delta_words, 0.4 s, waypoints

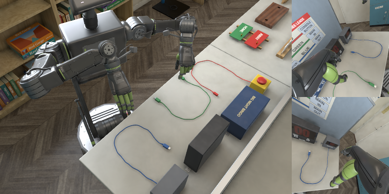R -84 890 681, 0 100 0, 45 0 -89, 96, tips 15 -12 123, 21 106 124, 4 106 125, -13 107 122, -28 104 102. L 165 964 901, -17 99 -3, -16 0 99, 32, tips 15 -14 124, 15 -79 125, 6 -44 74, -10 -40 66, -21 -39 59. Base. Camera 1279, 0 79 61, 100 0 0

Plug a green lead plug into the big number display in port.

R right 0 tipaway 0 L right 38 down 118 away 84 tipaway 1 cw 23 tipleft 13 open 2t500502500i500499500m500500500r499500501l500500500 B500500500
